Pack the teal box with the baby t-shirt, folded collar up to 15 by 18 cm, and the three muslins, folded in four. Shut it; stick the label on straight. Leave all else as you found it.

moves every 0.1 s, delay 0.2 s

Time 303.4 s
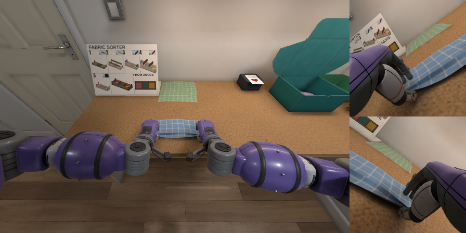C546 R528610331500591542500458591029t515525624i521570625m504569625r487570622e601569267 L479610331500591541499541409026t515473624i521433626m504433625r488432622e405559279 E500546

R501490498493499500500 L502482500488511503500
R502490499492499499500t500501500 L502485501490512503500
R502489500492499499500 L503487503492514502500
R502489500492498500500 L504489505494515502500
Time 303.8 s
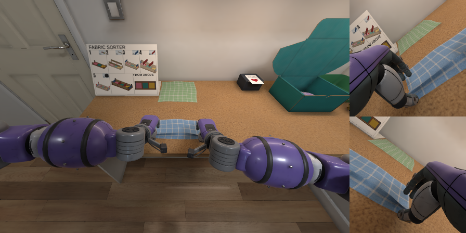C546 R528607329500594534500466594032t515523624i521571625m504570625r487571622e602567269 L479604329500597526489526404041t515481624i521425626m504425625r488424622e402551280 E500546

R502489500493498500500 L507490506495516502500e497481502
R504488500493497500500 L509490508495517502500e499481504
R506488501494496500500e507484502 L511492509496516501500e502484505
R508487502494495499500 L513493510495516501500
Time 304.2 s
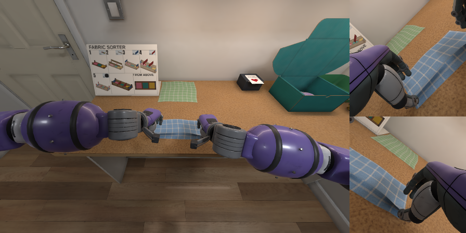C546 R529603328500597524497476597032t515523624i521571625m504570625r487571622e603562271 L481599330501599516467516407043t515482624i521424626m504424625r488423622e399543280 E500546

R510487502494495499500 L514493510495516501500
R513487503494495500500 L515493511495516501500
R514487503495495500500 L515495509496516502500
R515486503495495500500 L516497508496516502500
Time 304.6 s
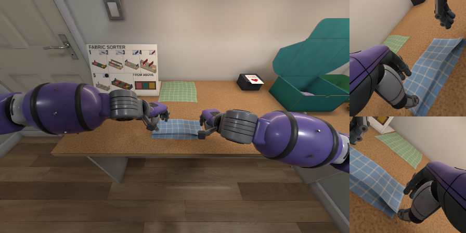C546 R533598328500599515491485598032t515523624i521571625m504570625r487571622e607555271 L486595334502600508445508417043t515482624i521424626m504424625r488423622e402537284 E500546

R515486503494495500500 L516498507496516501500
R515486503494495499500 L516499506497516501500
R516487503495496499500 L517500505499517501500
R516488502497496500500 L518500504500517500500
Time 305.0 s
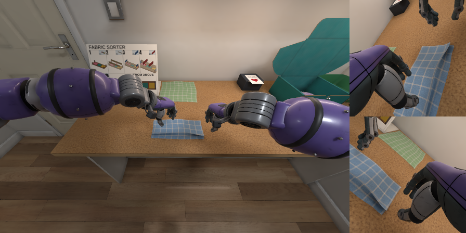C546 R539592329499600507483493598032t515523624i521571625m504570625r487571622e611549268 L493594337501600502428502431043t515482624i521424626m504424625r488423622e407533288 E500546

R516487502498496500500 L520501504500517500500e519500511
R515487501499496500500 L520502504500516500500
R516488501500496500500 L521503505500517500500
R516488500500496500500 L522504505500517500500
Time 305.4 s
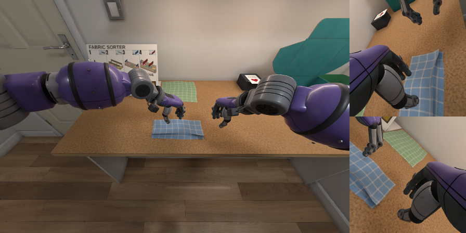C546 R545587330500600501477499597032t515523624i521571625m504570625r487571622e615545264 L501594339501600500413501451043t515482624i521424626m504424625r488423622e415533293 E500546

R517488500500496500500 L524504505500517500500
R518487500500496500500 L525505505501517500500
R518489499500496500500 L525506504501517500500
R517488499500496500500 L525506504500516500500
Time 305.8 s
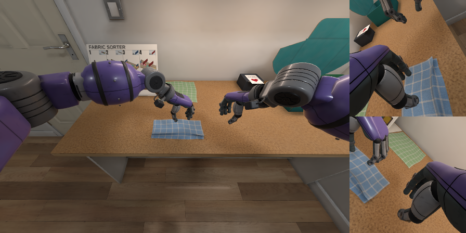C546 R552581330500600501471499596032t515523624i521571625m504570625r487571622e618541259 L510595341501600500403501474043t515482624i521424626m504424625r488423622e425537297 E500546

R514491500 L520505504500513501500
R511494500500498500500 L515505502500509500500
R505497500 L507502501501505500500
hold
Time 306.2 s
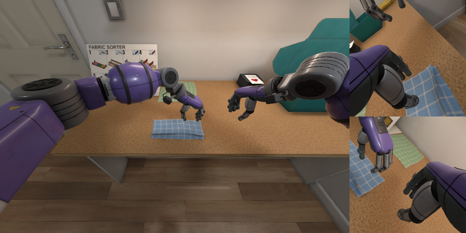C546 R559577330500600501467499594032t515523624i521571625m504570625r487571622e621538254 L520598343500600499400500496043t515482624i521424626m504424625r488423622e438541300 E500546

hold
hold
L510510497i500501500m500501500r500501500e508502501
L519520494e516508501
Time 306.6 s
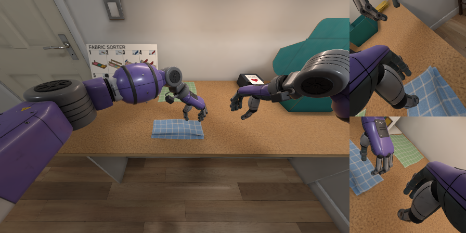C546 R560576330500600501465499594032t515523624i521571625m504570625r487571622e621537253 L522598343500600500400500501043t515482624i521424626m504424625r488423622e441542301 E500546

L519527494e516512499
L513528497t500499500
L506522499
L502514500
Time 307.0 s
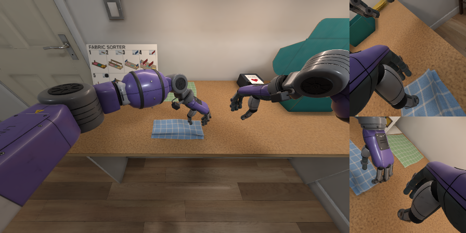C546 R560576330500600501465499594032t515523624i521571625m504570625r487571622e621537253 L528605341500600500400500501042t515482624i521425626m504425625r488424622e445545301 E500546

L500507500
L500504500
L500503500
L500503500
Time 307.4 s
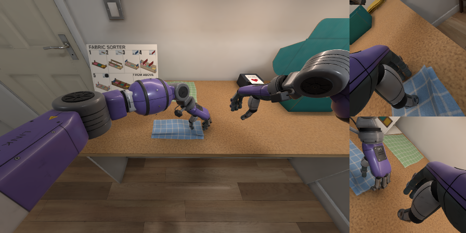C546 R560576330500600501465499594032t515523624i521571625m504570625r487571622e621537253 L529612341500600500400500501041t515482624i521425626m504425625r488424622e448549300 E500546

L500503500
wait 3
L499503500
L498503500i499499500
L497503500
L496503500t500500501
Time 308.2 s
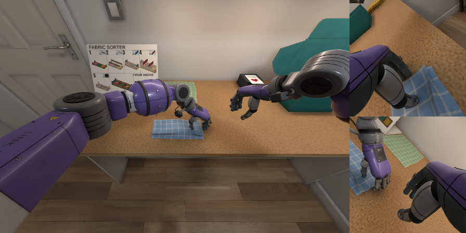C546 R560576330500600501465499594032t515523624i521571625m504570625r487571622e621537253 L529613341500600500400500501042t515482624i521425626m504425625r488424622e448549300 E500546

L496503500r500502500
L496503500t500497500i500504500m500502500r500507500
Lt501493499i500507499m501504499
L497503500t501488498i500510499m501506499r500505499
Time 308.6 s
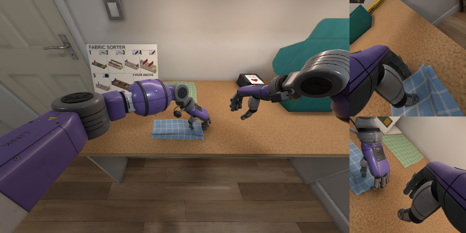C546 R560576330500600501465499594032t515523624i521571625m504570625r487571622e621537253 L528613341500600501400500501039t515479624i520424626m504425625r488424622e447549300 E500546

L497503500t501488497i500508498m500505499r500503499
Lt501489498i500506499m500504500r500503500
L499502500t500495499m500504500r500504500
L497502500t500499500r500504500
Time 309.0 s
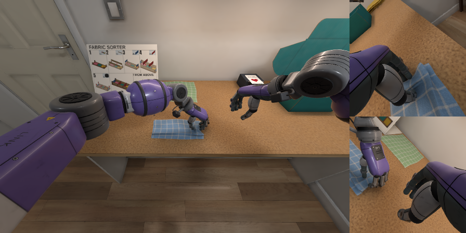C546 R560576330500600501465499594032t515523624i521571625m504570625r487571622e621537253 L527613341500600501400500501022t516469623i520433624m504431624r488432621e447550300 E500546

Lr500504500
L497502500t500502501
L497502500t500501501m500502500r500502500
L497502500t500497500i500504500m500503500
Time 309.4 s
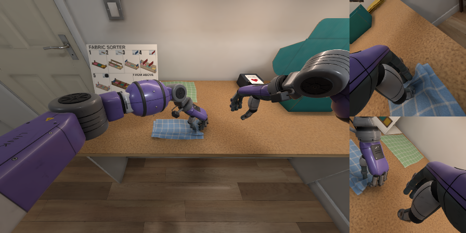C546 R560576330500600501465499594032t515523624i521571625m504570625r487571622e621537253 L527613341501600501400501501015t516465622i520435624m504434624r488436621e446550300 E500546

L497502500r500501500
Lt500499500i500503500r500502500
Lt500501501r500502500
Lt499503501i500501500r500502500
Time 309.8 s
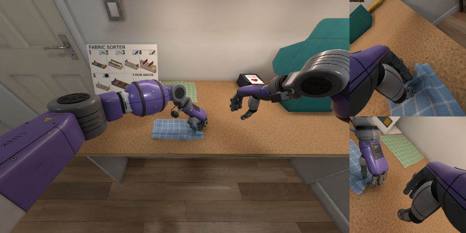C546 R560576330500600501465499594032t515523624i521571625m504570625r487571622e621537253 L526613341501600500400501501012t516464622i520436624m504436625r488438621e445550300 E500546

Lt499504501
Lr500501500
Lt500504501i501500500r500501500
L498502500t500501500i500502500m500501500
L497502500t500496499i500504499m500502500
L496502499t501491497i500507498m500504499
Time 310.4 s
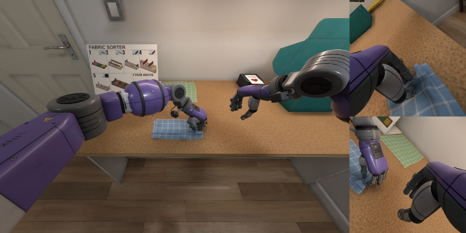C546 R560576330500600501465499594032t515523624i521571625m504570625r487571622e621537253 L526613341501600500400501501014t515465623i521437625m504437624r488441622e445550300 E500546

L496502499
L497502500t501494498r500501500
L497502500
hold
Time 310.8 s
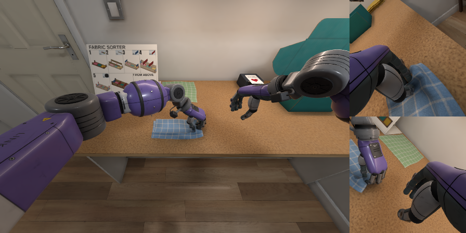C546 R560576330500600501465499594032t515523624i521571625m504570625r487571622e621537253 L525613341500600500400500501005t516460621i521441623m504439624r488441622e444550300 E500546

Lt500496499
Li500503499m500503499r500501500
Lm500503500
hold
Li499504500
Lt500495499r500501500
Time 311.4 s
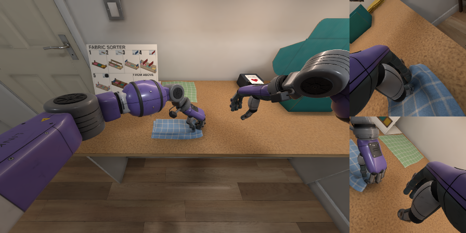C546 R560576330500600501465499594032t515523624i521571625m504570625r487571622e621537253 L525613341501600501400501501004t516460621i521442624m504440625r488443621e444550300 E500546

Lm500503499
Lt501494498i500504499m500503499r500501500
Lt501493498i500505499m500504499r500502500
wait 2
L498503501i500506498m500504499
Lt501492498r500501500
hold
Lm500505498
Lt500492497i500507498r500501500
hold
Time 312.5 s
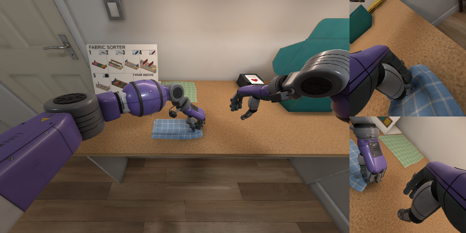C546 R560576330500600501465499594032t515523624i521571625m504570625r487571622e621537253 L525613341501600500400501501002t516459623i521442625m504441625r488446621e444550300 E500546

L498498501
L497491500
L497483500r500501500e494487502
L497476500
L496473501500499498500
L495474500499499496500
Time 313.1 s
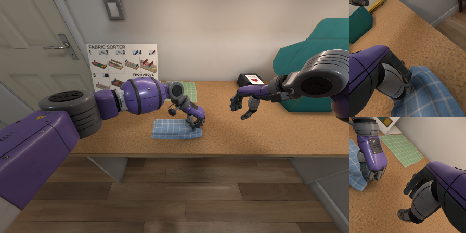C546 R560576330500600501465499594032t515523624i521571625m504570625r487571622e621537253 L524609341500600500400500501000t516458622i521443625m504443625r488446622e442547300 E500546

L493474500499499495500
L492474501500499494500
L490475501500498494500t500492498e481491497
L490476501500498495500
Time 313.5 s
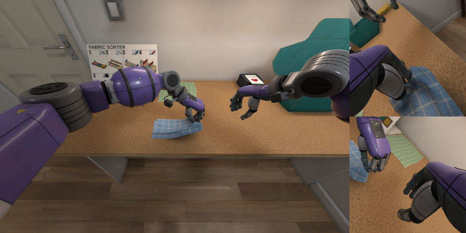C546 R560576330500600501465499594032t515523624i521571625m504570625r487571622e621537253 L522598341505600500400505499000t516458622i521443625m504443625r488447622e437543300 E500546

L491480501500499496500t500492497m501504499
L493485501500500497500i499507498r500501500
L496492500500500498500t500492497
hold
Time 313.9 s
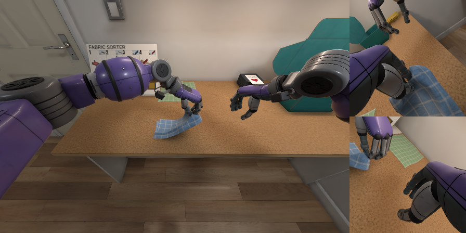C546 R560576330500600501465499594032t515523624i521571625m504570625r487571622e621537253 L518588342512599501401512497000t516458623i521443625m504443625r488447622e430540299 E500546

L500500500m500504499
hold
Li500507497r500501500
Lt500490496m500504498
L499498500500500499500
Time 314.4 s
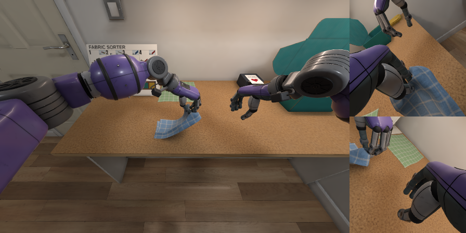C546 R560576330500600501465499594032t515523624i521571625m504570625r487571622e621537253 L517586342514599501401514497000t516459623i521444625m504444625r488448622e429539298 E500546

L495491501500499497500
L491482501501498494500
L488473502502497491500
L485469502503496490500e475495490
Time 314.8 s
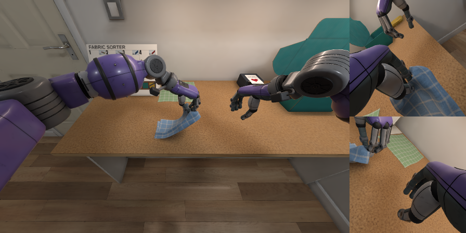C546 R560576330500600501465499594032t515523624i521571625m504570625r487571622e621537253 L516583342517599501401517496000t516459623i521444625m504443625r488449622e427539298 E500546

L485467503503496489500e476494490
L487466503503496489500
L488467503503496489500
L489467503503496489500
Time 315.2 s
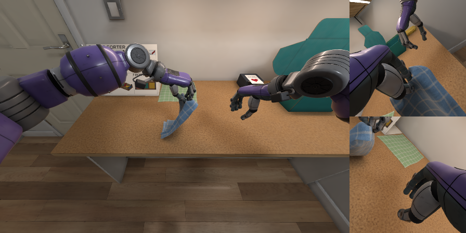C546 R560576330500600501465499594032t515523624i521571625m504570625r487571622e621537253 L511570343531595507406532492000t516458623i521444625m504443625r488449622e418538294 E500546

L490467503503496489500
L491466503504496490500
L492466503504496490500e488497492
L493467502504496490500e488495492
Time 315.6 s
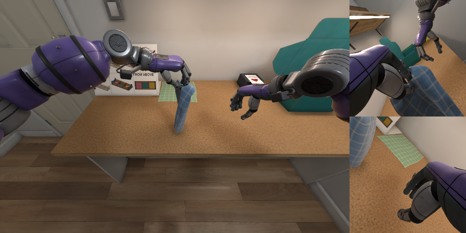C546 R560576330500600501465499594032t515523624i521571625m504570625r487571622e621537253 L507555344545588513412547488000t516458623i521444625m504443625r488449622e411538290 E500546

L492466503505495490500
L493466503505496490500
L494465504505496489500
L495469503504496490500
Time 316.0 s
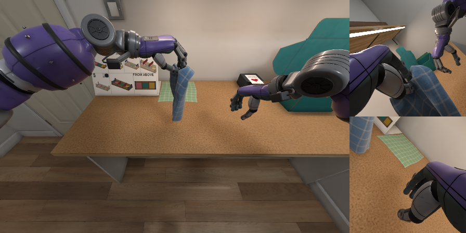C546 R560576330500600501465499594032t515523624i521571625m504570625r487571622e621537253 L504540346556580523421559487000t516458623i521444625m504443625r488449622e406536287 E500546

L497476502503497493500
L498483501502498495500
L499492501
hold
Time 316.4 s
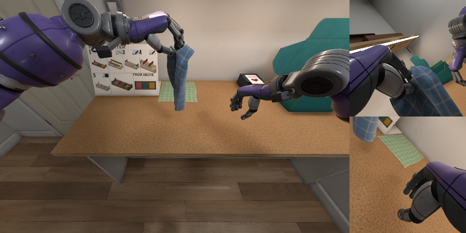C546 R560576330500600501465499594032t515523624i521571625m504570625r487571622e621537253 L502528347564571530429569486000t516458623i521444625m504443625r488449622e403536285 E500546

hold
hold
hold
hold
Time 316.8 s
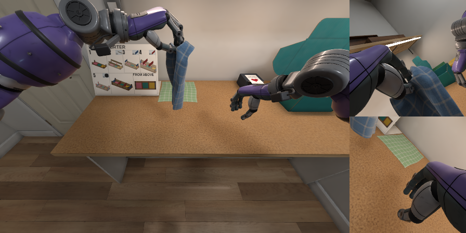C546 R560576330500600501465499594032t515523624i521571625m504570625r487571622e621537253 L502527348565570530430570486000t516458623i521444625m504443625r488449622e403536285 E500546

hold
hold
hold
hold
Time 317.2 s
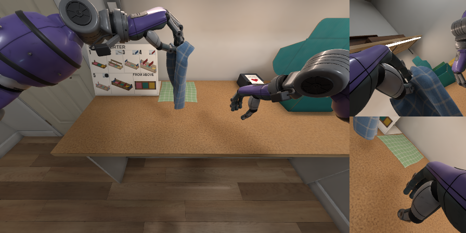C546 R560576330500600501465499594032t515523624i521571625m504570625r487571622e621537253 L502527348565570530430570486000t516458623i521444625m504443625r488449622e403536285 E500546

hold
B501498499
B502495499
B504493498
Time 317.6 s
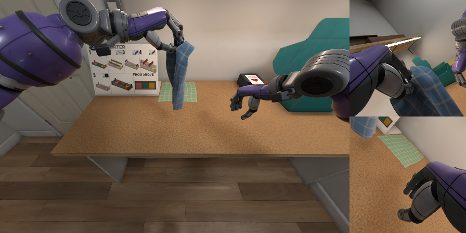C546 R560576330500600501465499594032t515523624i521571625m504570625r487571622e621537253 L502527348565570530430570486000t516458623i521444625m504443625r488449622e403536285 E500546

B505490497
B506488496
L501500500 B507486496
B508483495
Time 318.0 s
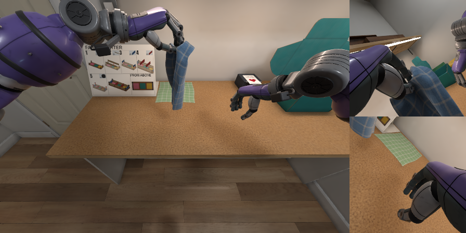C546 R560576330500600501465499594032t515523624i521571625m504570625r487571622e621537253 L502527348565570530430570486000t516458623i521444625m504443625r488449622e403536284 E500546

B509481494
B511479493
B512477493
B513475493
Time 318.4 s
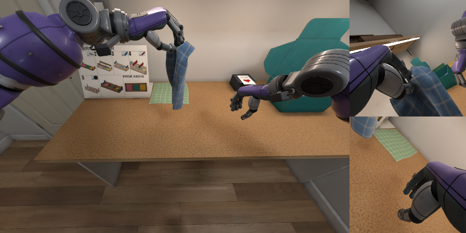C546 R560576330500600501465499594032t515523624i521571625m504570625r487571622e620537253 L502527347565570530430570486000t516458623i521444625m504443625r488449622e402536284 E500546

B513473492
B514471491
B515469490
B516467490
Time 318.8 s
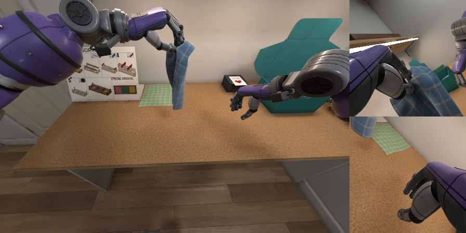C546 R560576330500600501465499594032t515523624i521571625m504570625r487571622e620537253 L502527347565570530430570486000t516458623i521444625m504443625r488449622e401536284 E500546

B516466490
B517465489
B519463489
B519462489
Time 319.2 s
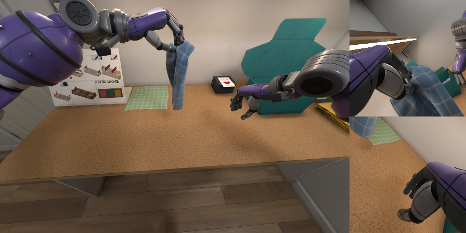C546 R560576330500600501465499594032t515523624i521571625m504570625r487571622e619537253 L502527347565570530430570486000t516458623i521444625m504443625r488449622e401536284 E500546

B519460488
B519460487
B520459487
B521459488
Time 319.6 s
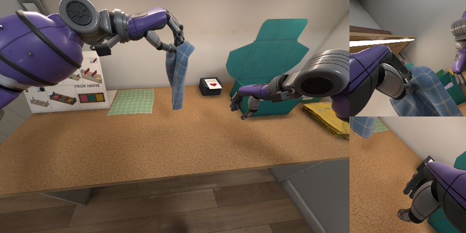C546 R560576330500600501465499594032t515523624i521571625m504570625r487571622e619537253 L502527347565570530430570486000t516458623i521444625m504443625r488449622e401536283 E500546

B521458488
B520459488
B520459487
B520459487
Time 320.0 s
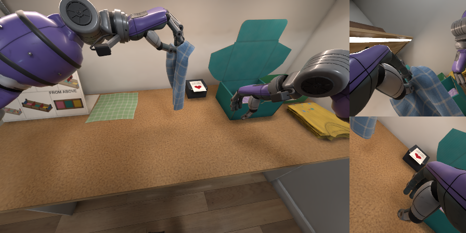C546 R560576330500600501465499594032t515523624i521571625m504570625r487571622e619537252 L502527347565570530430570486000t516458623i521444625m504443625r488449622e401536283 E500546

B520458487
B520458488
B520459488
B520461488
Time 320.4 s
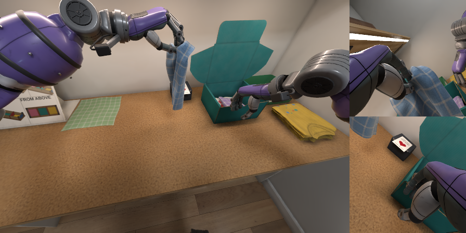C546 R560576330500600501465499594032t515523624i521571625m504570625r487571622e619537252 L502527347565570530430570486000t516458623i521444625m504443625r488449622e401536283 E500546

B519461488
B519462488
B518462488
B517464489
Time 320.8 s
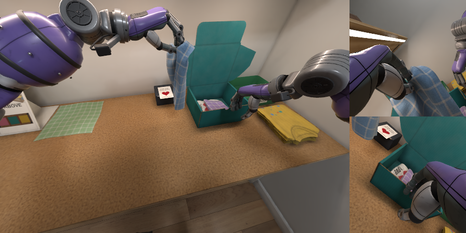C546 R560576330500600501465499594032t515523624i521571625m504570625r487571622e619537252 L502527347565570530430570486000t516458623i521444625m504443625r488449622e401536283 E500546

B517465490
B517467490
B516468490
B515470491
